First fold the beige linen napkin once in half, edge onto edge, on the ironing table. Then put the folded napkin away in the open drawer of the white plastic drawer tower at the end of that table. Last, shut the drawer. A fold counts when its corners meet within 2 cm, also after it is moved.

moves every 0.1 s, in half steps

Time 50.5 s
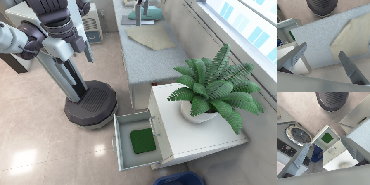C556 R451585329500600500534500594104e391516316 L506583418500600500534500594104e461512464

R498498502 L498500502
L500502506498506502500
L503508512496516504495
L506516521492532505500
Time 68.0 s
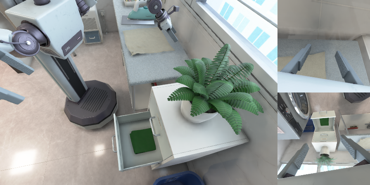C556 R425569301548587501466518592104e336534309 L561617433567574497495500400076e488545487

R473506484480454474500e449570480
R481508486478452472500e456574478
R489508491474450472500e466578475
R496508498472448472500e476578474
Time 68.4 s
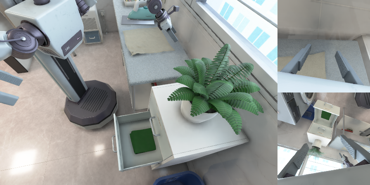C556 R421570298563577507444539573104e327549304 L561617433567574497495500400076e488545487

R504508502468446469500e486578473
R511506509464444469500
R517504513459442467500
R520498520451440466500
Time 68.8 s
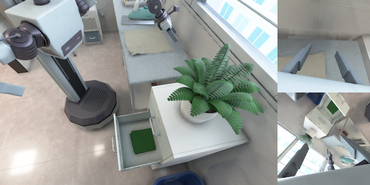C556 R423572298574565517434566536104e325565299 L561617433567574497495500400076e488545487

R520494522445438463500e523562470
R518490524441436463500e526556470
R516486523439438465500e528544472
R516484525435440465500e528534476
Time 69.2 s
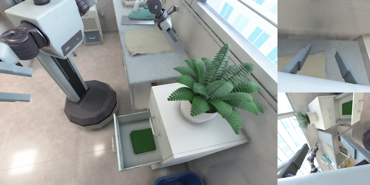C556 R427571302580554527450584479104e329576294 L561617433567574497495500400076e488545487

R518482530435442463500e532530476
R518480532435442463500e536526475
R518478532433444460500e538520477
R515476533431446458500e542514479
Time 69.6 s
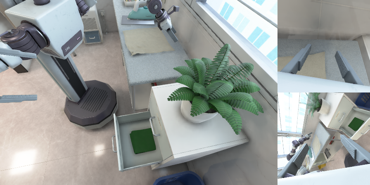C556 R431567308581548535489571430104e336581289 L561617433567574497495500400076e488545487

R515474535429446458500e542508479
R515472535429448458500e539498483
R515472535429450458500e535494485
R511470537431452458500e535490487
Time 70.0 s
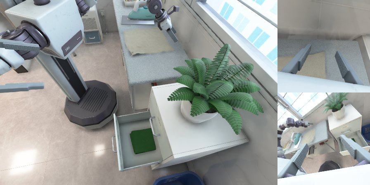C556 R435562314580543542533526410104e343581286 L561617433567574497495500400076e488545487

R509470537431454458500e535488487
R509470537433456458500e535484489
R513470539431456460500e539480491
R530476551432458466500e549464490
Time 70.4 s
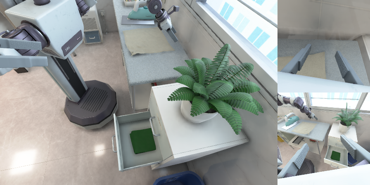C556 R437557321578542546560473425104e350578284 L561617433567574497495500400076e488545487

R560490571445466482500e567440491
R587514585471484506500e583430495
R597536590496502524500e590428501
R589548589508512529500e586438505
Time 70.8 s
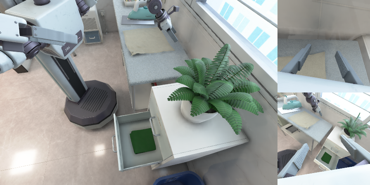C556 R452558336571553546569456443104e365565282 L561617433567574497495500400076e488545487

R575554586512514529500e581444511
R560554581512516527500e575450514
R550556578512516527500e573454518
R542556576512516525500e567458519
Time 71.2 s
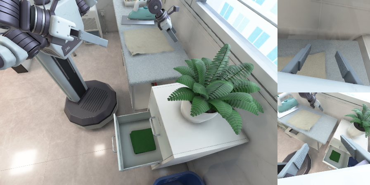C556 R466569352564563543570474434104e380554285 L561617433567574497495500400076e488545487

R533556569512514523500e561464521
R525554564511514519500e557470521
R518552556509514517500e552472522
R512546549509512517500e546476522
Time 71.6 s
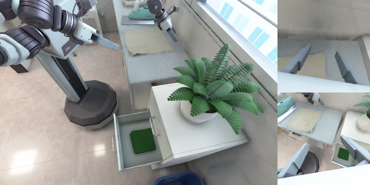C556 R472580365559569541566487426104e391547290 L561617433567574497495500400076e488545487

R507542543507510515500e540478521
R505536537505510512500e535482519
R502530530505508510500e531486517
R500524524503506508500e525490514
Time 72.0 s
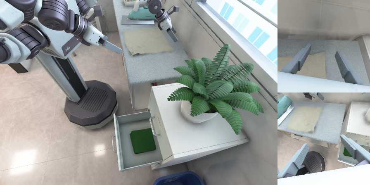C556 R473588372555573540562497421104e398543294 L561617433567574497495500400076e488545487

R499518518504506506500e519492510 L498498500
R499514514502504504500e513494507
R497508508
hold
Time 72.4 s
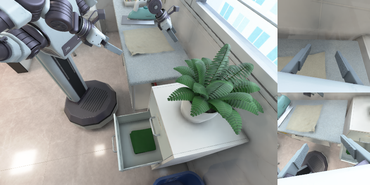C556 R474591375554574540560500420104e401541296 L561617433567574497495500400076e488545487

hold
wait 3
R498498502
R496496502
hold
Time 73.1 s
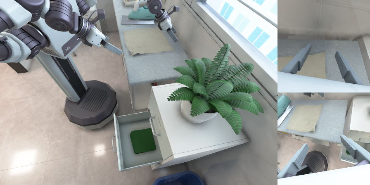C556 R473591375554574540560500420104e400541296 L561617433567574497495500400076e488545487

hold
hold
R505508514
R514516531500500500493
R526530556
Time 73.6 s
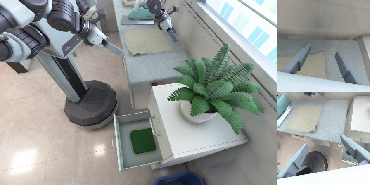C556 R474593377554574540560500420103e404541297 L561617433567574497495500400076e488545487

R536538575500500500488
R539546587 L500498500500502500500
R541546590502500500495e599494572
R539546587
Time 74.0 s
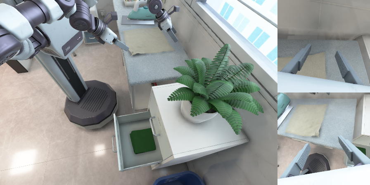C556 R482601393553575540560500420087e422538309 L561617433567574496494500400076e488545487

R541546588500502500494
R541546588 L498498498
R539546587500500498495
R536550581 L498504498
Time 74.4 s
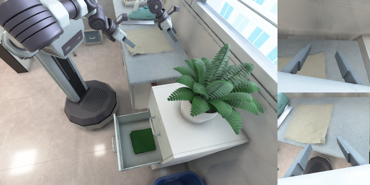C556 R491611411553575539559500420077e439540326 L561617433567574496494500400076e488545487

R532552571e561532569 L498512498500502500500
R520554546 L498530498
R510554523 L496542500
R502546506 L496542500
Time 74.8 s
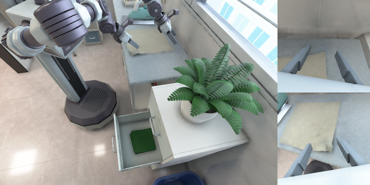C556 R496622421553575540560500420077e449547336 L561622433567574496494500400076e489548487

R500532500 L496530498
R496516498 L496516500
R496506498 L496504500
hold
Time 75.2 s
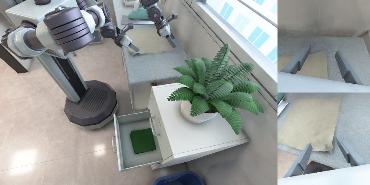C556 R496627422554574540560500420077e451550337 L561627433567574496494500400076e490550487

hold
hold
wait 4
R498506498500500500490 L498506500500500500491
R500514500500500500477 L500516500500500500477
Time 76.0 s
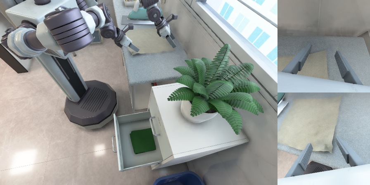C556 R496628421554574540559500420071e451551337 L561628433567574496494500400071e491551487

R502524500 L502526500
R504530502500500500473 L502530498500498500473
R504534502 L502532498
R502532502500500500487 L500532498500500498486
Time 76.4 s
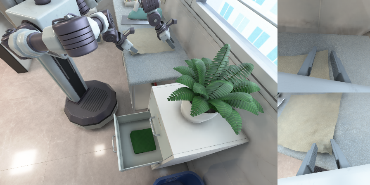C556 R497634422553575540559500420036e454555337 L562634433567575496494500400036e492554486

R500530502 L500528500
R500526502 L498526500500500500500
R498520500 L498518498
R498514498 L498514498
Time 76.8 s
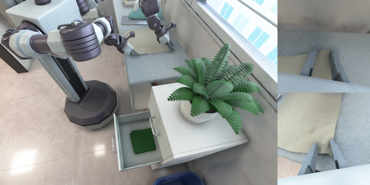C556 R498639422554574540560500420036e455560338 L563639433567574496494500400036e494558486

hold
hold
R500508500500500502492 L498508498500500502493
R502508500500500502490 L498508498500500502490
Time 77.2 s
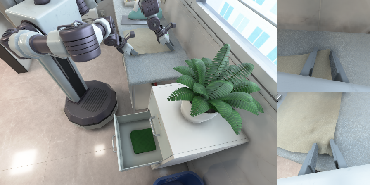C556 R498639422554574540559500420033e456561337 L563639433567574496495500400034e494558486

R504510500500500502490 L498510498500500502490
R504508500500500502490 L498510498500500500490
R504508502500500502490 L496508498500500500490
R504508502500500500490 L498508498500500502490
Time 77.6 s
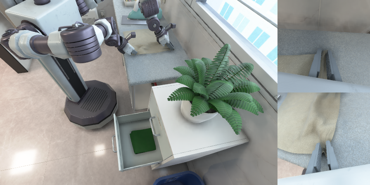C556 R499639423554574540559500419014e456562338 L563639433568574496495500400014e494559485

R502506502500500500492 L496508500500502502492
R502506502500500502494 L498508500500502502494
R502506504
R502506504500498500495
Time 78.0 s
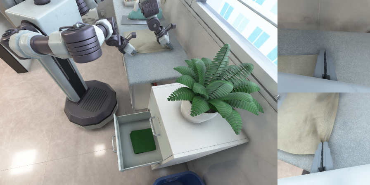C556 R500640423554574540559500419002e456562338 L563640432567574496494500400002e494559486

L498506500
R502502502 L498504500
R500488500500500502500e496484504 L498488500
R500470500 L498470500
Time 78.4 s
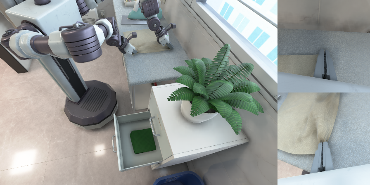C556 R500639423553574540560500420001e456562338 L563639433567574496494500400002e494559486

R498454500 L498454500500500500495
R494452500 L494450500
R496466500 L496466498
hold
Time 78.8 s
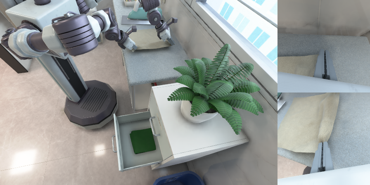C556 R500631423553574540560500420001e454555338 L562631433567574496494500400002e492554487

L500498498
hold
hold
hold
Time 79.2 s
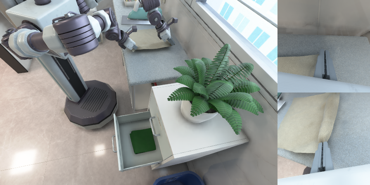C556 R500631423553574540560500420001e454555338 L563632433567574496494500400002e492554487

hold
hold
R501486486500498498500 L501486486500500498500
R502470472502496498500 L502470472500500496500
R506446450504492496500 L508444448500502494500
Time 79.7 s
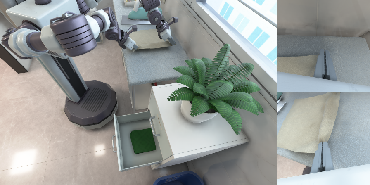C556 R501629421553574541561500421001e452554335 L563629430568574496494500400002e492553484

R509432437504490496500 L511428433501502492500
R512420427504488494500 L514418423499502490500
R514418425506488494500 L514418421499502490500
R514416425506488494500e436490425 L514416421499502490500
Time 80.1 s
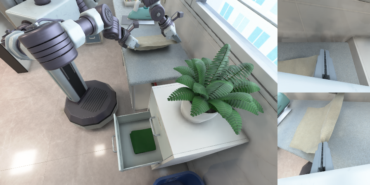C556 R503615408553571547566501425001e441552319 L566615416571570494492500400002e491547473

R514416427506488494500e437488437 L515416419499502488500
R512418427505488492500 L514416421499502488500
R514418427505488492500 L516416423499504490500
R514414431504490494500 L516412427499504490500e476476420
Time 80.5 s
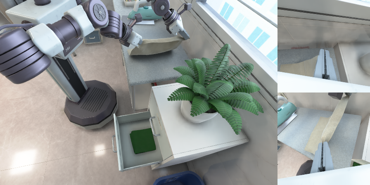C556 R507598393552566554572500431001e429549307 L570598400576565493491500400002e488542458

R511410439504492496500 L513410435
R508404450 L508400448500500494500
R507400462500498498500 L505398460
R504406472 L504406472
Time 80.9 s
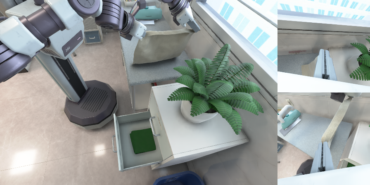C556 R509579381551564558575500434001e422544305 L572579389578562493490501401002e481536443

R503426482 L501426482
R500466498 L500464498
R497508516 L497506516
R493542540 L495544540500500502500
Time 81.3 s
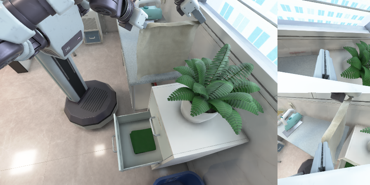C556 R509571380551564557575500434001e420540306 L572571387578562493490501400002e478535438

R491560559498500502500e527514508 L489562559500500506500
R486572575496500504500e537512519 L486572575499498508500
R481576581496500504500e544512528 L483576583499498508500
R481578583496498504500 L481578585499498508500
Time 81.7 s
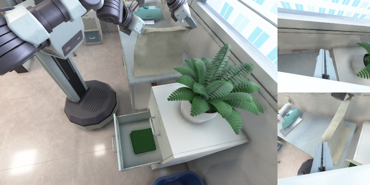C556 R507585393550567556575500434001e427543309 L570585400576565493491500400002e484536456

R481576581496498504500 L481578583501498510500
R482576579496500504500 L481578581501498510500e518524574
R482572575496500504500 L484574577501498508500
R485556561 L485556563500498506500
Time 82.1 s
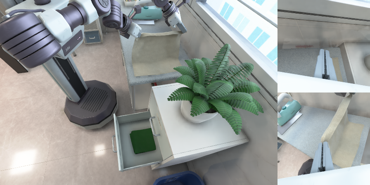C556 R504600409548569554575500434001e437546318 L567600416572569494492500400002e488540472

R489538543498500502500 L488540545500498506500
R492518521 L492518521
R494506505
L496498498
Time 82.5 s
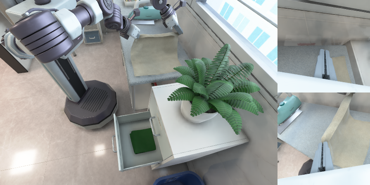C556 R503606415547571553575500434001e441547322 L566606422570571495493500400002e488543478

hold
hold
R500510480500504500500 L499510484
R501524458500508500500 L499524462502500502500
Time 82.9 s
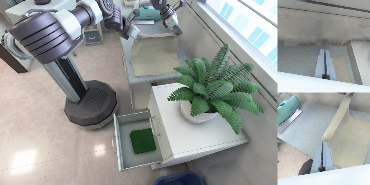C556 R503606414548570553574500433001e441547321 L566606421570571495493500400002e489543477

R502542426500514502500 L501542432502502504500
R503554408500516502500e474536446 L503554414502502506500
R504562404500516500500 L503564412
R505566414500512500500 L503566418500500504500
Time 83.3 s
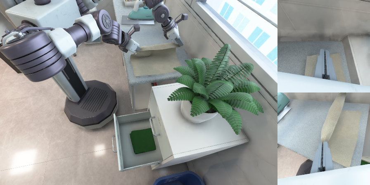C556 R504616397552571548567500426001e436554311 L567617406568574495492501400002e492549462

R506568426500508500500 L506568430
R507570438 L507570440
R506570446 L508570448
R506564454 L506564454
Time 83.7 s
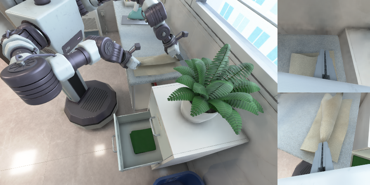C556 R505631384553571546565501424001e432566302 L569631393567574495492501400002e494559448

R505550464 L505548464
R502536476 L502534478
R501520488 L501520490
R498512496498500500513 L498512496500502500513
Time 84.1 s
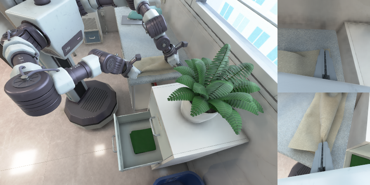C556 R506639378554571546565501424001e430573299 L570639388567574495492501400002e494565442

R494502498e498494500 L498502500
R490498497500500500524e496494498 L498498502500500500526e497500492
R488498495 L498496502
R488498495500500500517 L498496502500500500521
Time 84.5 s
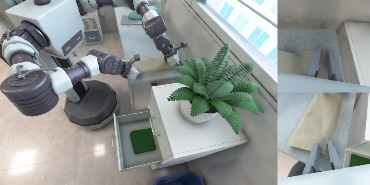C556 R505638378554570546565500424028e429572298 L570639387567574495492501400024e494565441

R490500497
R492500499
L498500502
hold
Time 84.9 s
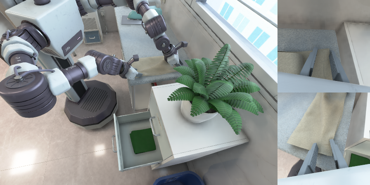C556 R504638377554570546565500424036e428572297 L570639387567574495492501400036e494564441

hold
hold
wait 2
R498488502 L498488502
R496476502498498502500 L498476504500500500504
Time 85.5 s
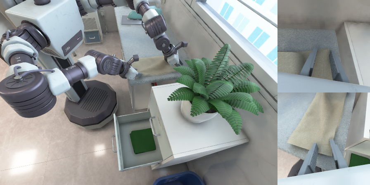C556 R504638377554571546565500424036e427571297 L570638387567574495492501400036e494564441

R496462506494492504500 L493454509
R491458509486482503500 L485442517500500500511
R487466515475466506500 L476438528
R482480521469454510503 L467442537500500500512
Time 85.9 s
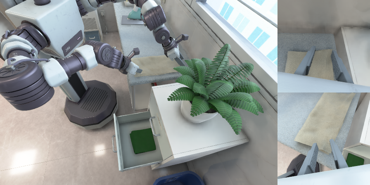C556 R502631378547576546574495433036e429563300 L567628390567574495492501400048e493557445

R482490523467444511500 L464444545
R480494522469440512500 L462446545500500502512
R480492522473438512500 L462446545
R480490522479436512500e540456571 L460446543500500500512
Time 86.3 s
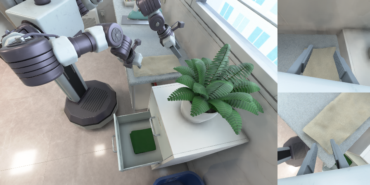C556 R499629382522588542595491469039e437554312 L560618399567574495492501400064e491548456

R480490520483436513500 L461446541
R480492518487438513503 L463450539500500500507e483462539
R483494515491450511500 L471460532e484468529
R487494511495466508500 L480472524e485474517
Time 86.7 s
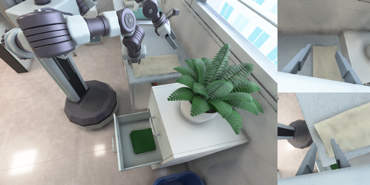C556 R496628386498593538599498510042e443546326 L553608406567574494491500400076e488540465

R492498505500482504500 L487486511
L494492504
hold
hold
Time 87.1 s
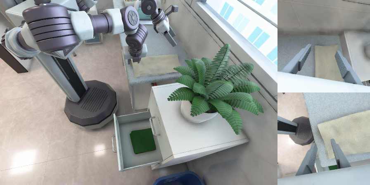C556 R495628387493593537598500518042e445546329 L552606408567574495491500400076e486538466

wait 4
R498500502
hold
hold
hold
